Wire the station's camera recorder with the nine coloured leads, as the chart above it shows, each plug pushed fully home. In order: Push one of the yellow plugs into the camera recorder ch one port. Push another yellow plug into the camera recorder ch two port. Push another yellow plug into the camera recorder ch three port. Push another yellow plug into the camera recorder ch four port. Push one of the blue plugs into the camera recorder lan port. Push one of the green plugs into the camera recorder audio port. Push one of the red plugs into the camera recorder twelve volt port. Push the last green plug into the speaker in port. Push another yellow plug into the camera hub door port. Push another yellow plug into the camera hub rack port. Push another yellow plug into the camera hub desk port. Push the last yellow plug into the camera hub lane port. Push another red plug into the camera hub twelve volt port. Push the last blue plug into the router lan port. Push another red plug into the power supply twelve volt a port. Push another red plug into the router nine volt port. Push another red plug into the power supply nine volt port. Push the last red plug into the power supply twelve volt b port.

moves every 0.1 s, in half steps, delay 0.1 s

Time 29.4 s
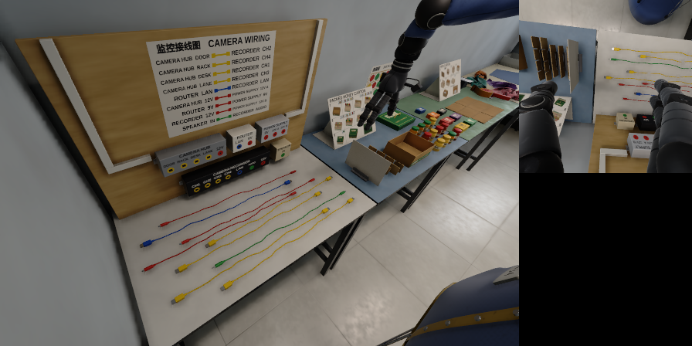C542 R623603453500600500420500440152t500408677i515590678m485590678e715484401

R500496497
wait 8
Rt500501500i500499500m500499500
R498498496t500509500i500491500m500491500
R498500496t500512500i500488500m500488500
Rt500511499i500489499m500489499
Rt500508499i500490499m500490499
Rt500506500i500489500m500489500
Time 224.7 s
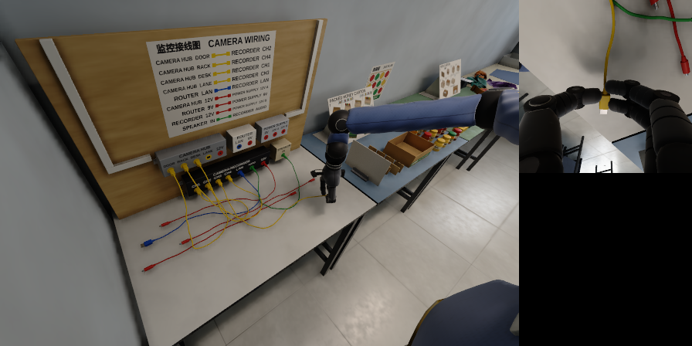C542 R587686425512599501501499600006t500483659i515508660m485515660e676566405

R424450497502454501500t500515491i500488493m500486493e448490526
R418452496502450501500t500517489i500486492m500484492e441482530
R409450496502446501500t500519488i500485491m500483491e433474532
R404450496502444501500t500520487i500484490m500482490e432472532
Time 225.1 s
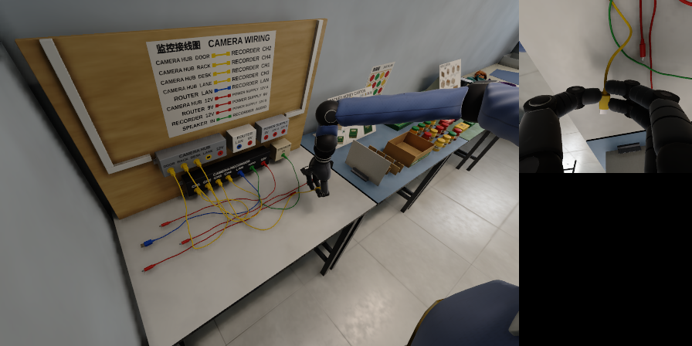C542 R574677424511599505472498596006t500483659i515508660m485515660e665564411

R402452497502444501500e426476529
R402454495501444503500i500484491e432484523
R400456496501442503500e435488520
R400458496501442503500e434492517
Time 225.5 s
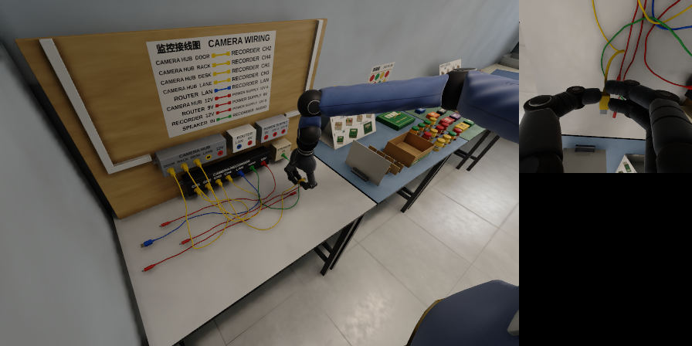C542 R551667424506599510432497574006t500483659i515508660m485515660e650559417

R401462495501444503500e431478518
R401464495500446504500e426448520
R400464496500444504500e422428520
R399464498498444504500e421416518
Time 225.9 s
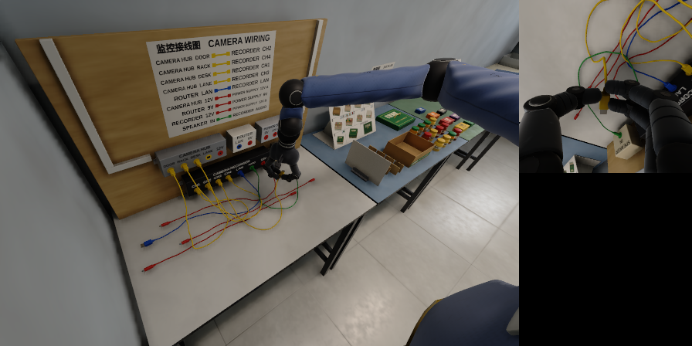C542 R529659424499599511408495540006t500483659i515508660m485515660e634553421

R399466498498444504500e417432511
R398468500500444504500e424456506
R397472497500442504500e424484501
R394474498498442504500e423492499
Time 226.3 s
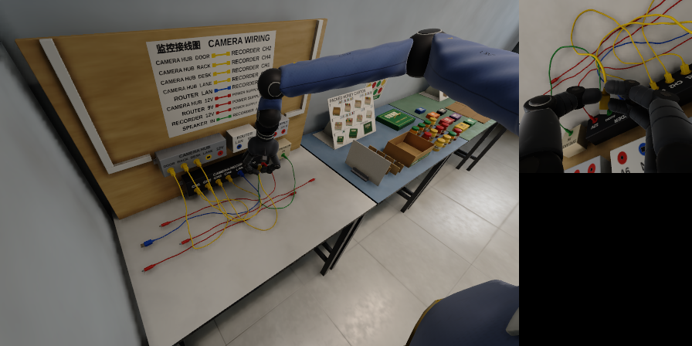C542 R510653424494599509400494505006t500483659i515508660m485515660e616538424

R394480498498442504500e418496496
R394484500498444504500e412494494
R392486504499448502500
R397494506499456502500
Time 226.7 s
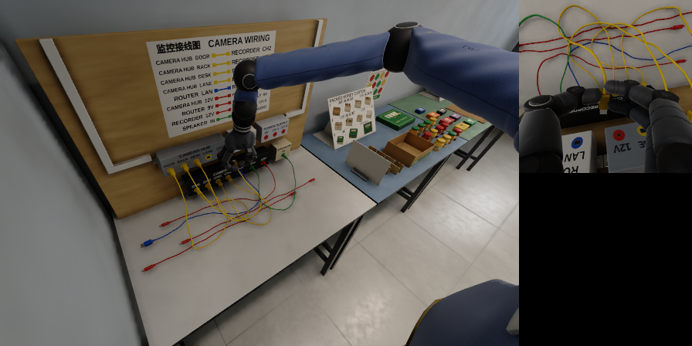C542 R488649424489599504408491463006t500483659i515508660m485515660e598536423

R415502510499474502500
R443510513
R472506509
hold
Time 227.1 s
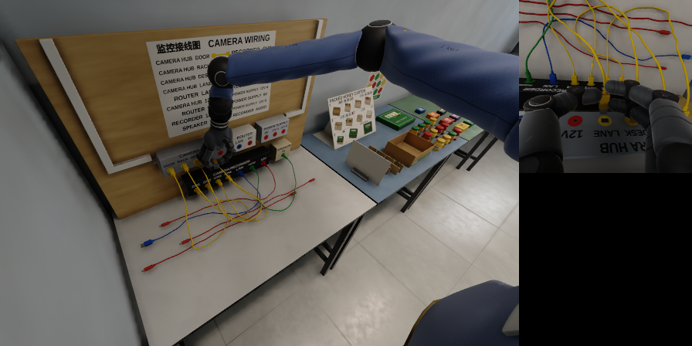C542 R467650427489599499420490441006t500483659i515508660m485515660e581536420

Rt500519488i500485491m500483491
R502496496502500501500t500516491i500488493m500486493
Rt500515492i500489494m500487494
Rt500515491
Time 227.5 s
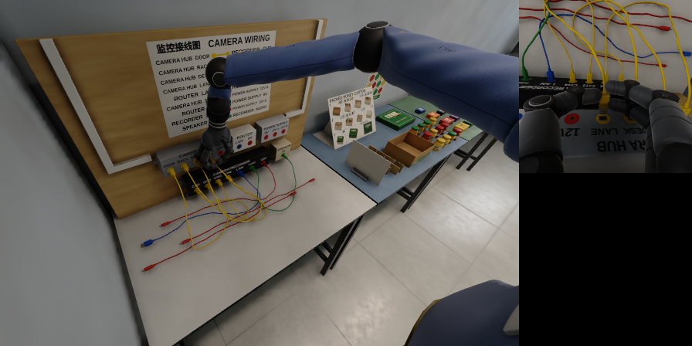C542 R466650427488599499420490441006t500483659i515508660m485515660e580537420

R497498501502498501500
R496496503
R496496503
R494496504
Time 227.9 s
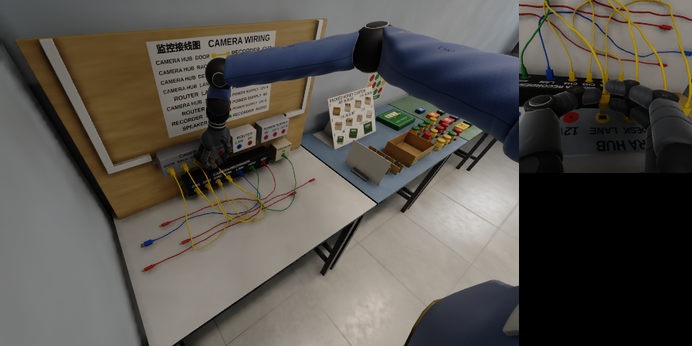C542 R465650428487599500421490440006t500483659i515508660m485515661e580537420

R493498505502498501500
R493496505
R495496506500500500500
R495496506
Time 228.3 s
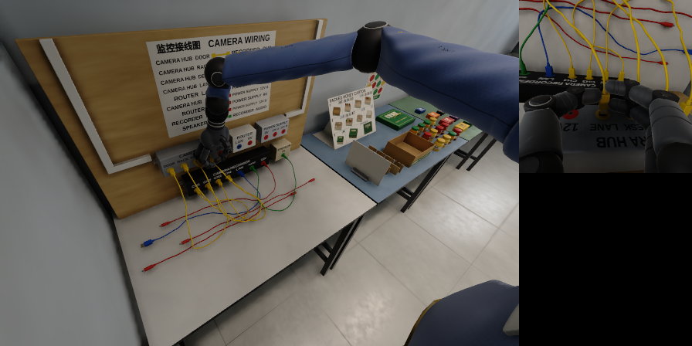C542 R464650430487599500421490439006t500483659i515508660m485515661e579537419

R494498508
R492496507t500517490i500487492m500485492
R491496509t500519488i500485491m500483491
R491496509t500520487i500484490m500482490
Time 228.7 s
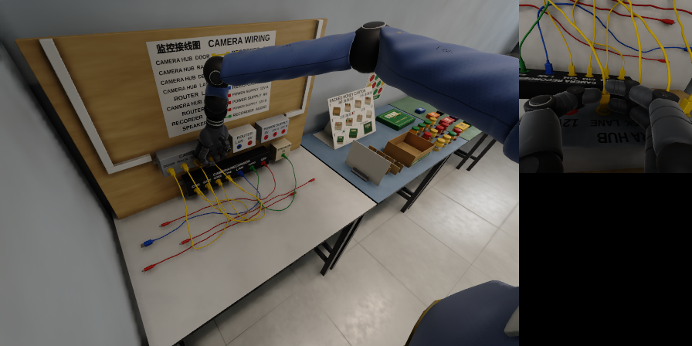C542 R463650431487599500421490439006t500483659i515508660m485515661e578537419

R490496511
R490498511e487498496
R491498509
R490496511
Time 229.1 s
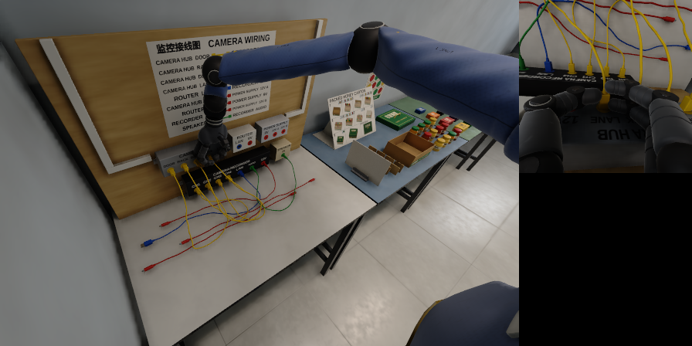C542 R462650433487599500421490439006t500483659i515508660m485515661e576537418

R489498515
R488498516
R498498499
hold
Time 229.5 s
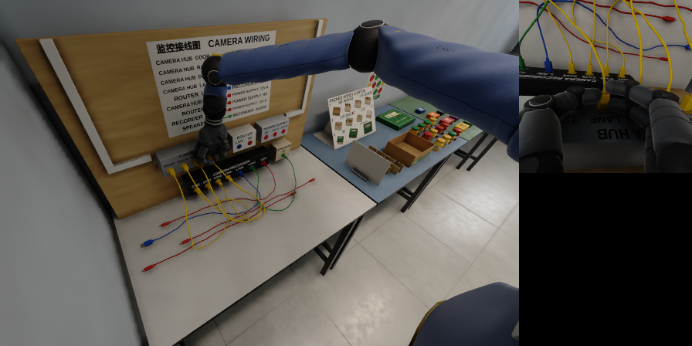C542 R462650433488599500421490439006t500483659i515508660m485515661e575536418

hold
hold
hold
hold
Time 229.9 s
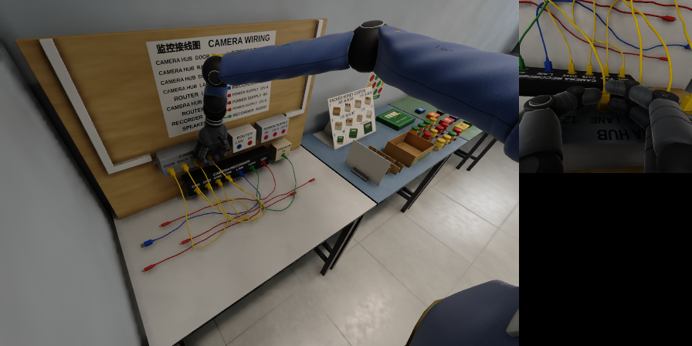C542 R462650433487599500421490439006t500483659i515508660m485515661e576536419

R498496499
hold
hold
R501498498t500518488i500487491m500484491
R502498496t500509494i500497496m500493495
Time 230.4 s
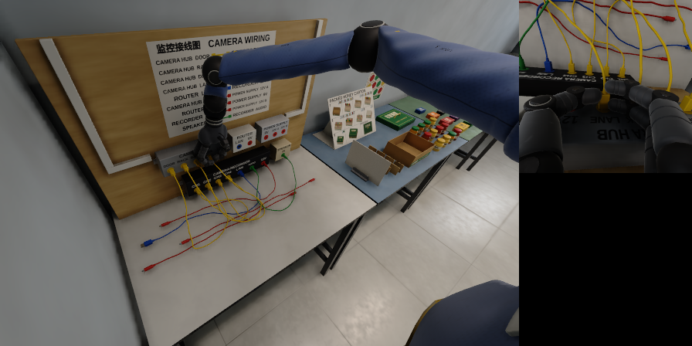C542 R462650433487599500421490439006t500483659i515508660m485515661e577536419

Rt500497499i500510499m500504498
R500496496t500493501i500514501m500507500
Rt500492501i500515501m500507500
Rt500494500i500508501m500506500
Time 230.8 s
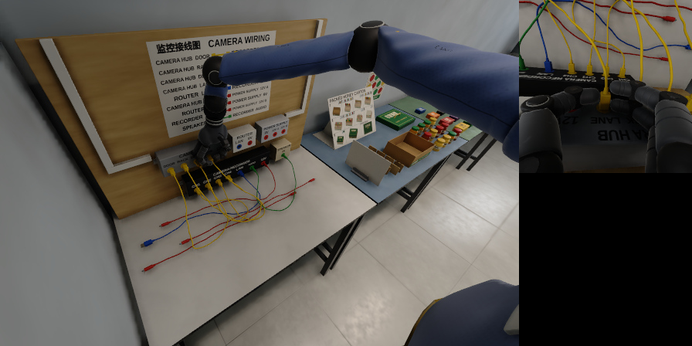C542 R462650433487599500421490439018t500479659i515518660m485520660e577536419

Rt500498499i500502500m500502500
R502494496
R504480497t500501500
R504462491500498500500
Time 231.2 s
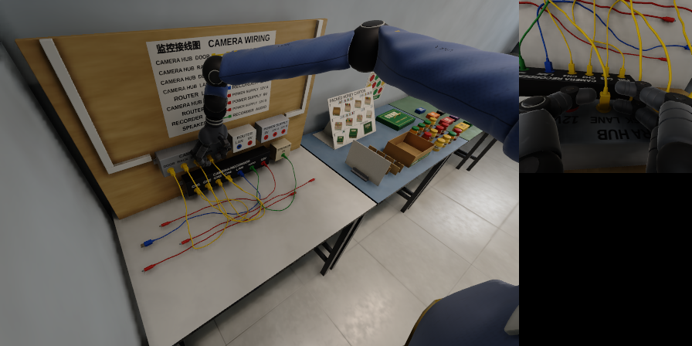C542 R462650432487599500421490439025t500475658i515523660m485523660e577536419

R502450463500490500500
R496454429503480499500
R483476397503466499500
R468500376504454497500e454492489
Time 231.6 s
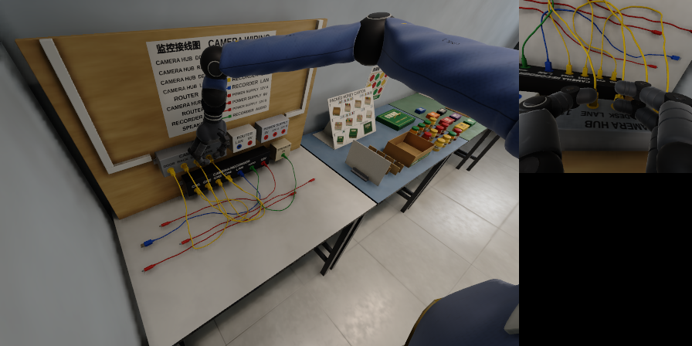C542 R463642426487599500426490434024t500476658i515522660m485523660e579532419

R458522371504448497500e437500483
R452530373503446499500
R450538377503446499500
R448542382503446499500
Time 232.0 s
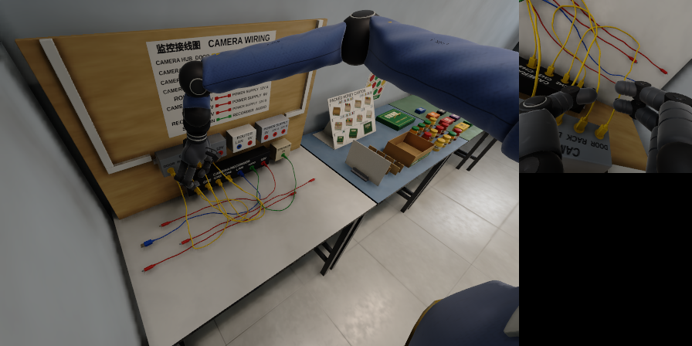C542 R454645400488599498454493412024t500476658i515522660m485523660e567531416

R443548387504446502500e411522464
R439552391504446502500
R437558395504446502500
R433564399504448502500
